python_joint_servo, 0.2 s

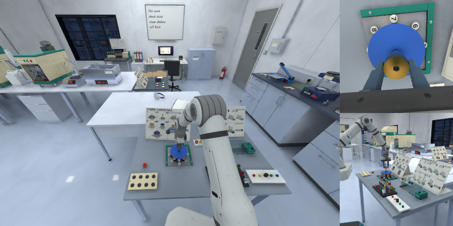R joints -28 44 100 0 36 -81, 547 257 138, -1 0 -100, 95 31 -1, 42. Torso joints 592. Base. Camera 7 175 857, 77 22 -60, 28 -96 0
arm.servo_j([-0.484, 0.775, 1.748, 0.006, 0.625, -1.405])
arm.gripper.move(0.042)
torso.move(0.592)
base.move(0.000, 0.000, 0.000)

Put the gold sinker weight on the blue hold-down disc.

arm.servo_j([-0.483, 0.786, 1.745, 0.006, 0.617, -1.406])
arm.gripper.move(0.035)
